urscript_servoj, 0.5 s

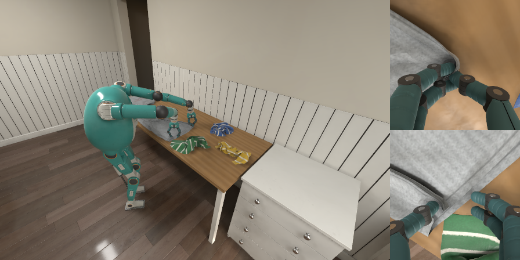R joints 95 31 -98 85 94 -65 80, 459 -29 830, 0 0 -100, 99 -15 0, 44, tips 0 -31 146, 12 30 147, -12 30 147. L joints 87 14 -79 17 -93 67 13, 672 128 838, 20 0 -98, 97 -15 20, 0, tips 0 1 142, 12 -8 146, -12 -1 144. Torso joints 485. Base. Camera 314 -1281 1666, 22 82 -52, 97 -23 5
servoj([1.6498, 0.5381, -1.7145, 1.4758, 1.6365, -1.1339, 1.3992]) # right
rq_move(165) # right
set_thumb([0.000, -0.031, 0.146]) # right
set_index([0.012, 0.030, 0.147]) # right
set_middle([-0.012, 0.030, 0.147]) # right
servoj([1.5183, 0.2493, -1.3748, 0.3035, -1.6146, 1.1647, 0.2207]) # left
rq_move(255) # left
set_thumb([0.000, 0.001, 0.142]) # left
set_index([0.012, -0.008, 0.146]) # left
set_middle([-0.012, -0.001, 0.144]) # left
set_torso([0.485])
set_base([0.000, 0.000, 0.0000])

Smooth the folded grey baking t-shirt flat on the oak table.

servoj([1.7046, 0.5663, -1.6910, 1.4547, 1.6933, -1.1784, 1.2494]) # right
rq_move(134) # right
set_thumb([0.000, -0.039, 0.146]) # right
set_index([0.012, 0.038, 0.147]) # right
set_middle([-0.012, 0.038, 0.147]) # right
servoj([1.5464, 0.4053, -1.3879, 0.6495, -1.6279, 1.2517, 0.7105]) # left
set_thumb([0.000, -0.016, 0.132]) # left
set_index([0.012, 0.010, 0.137]) # left
set_middle([-0.012, 0.012, 0.136]) # left
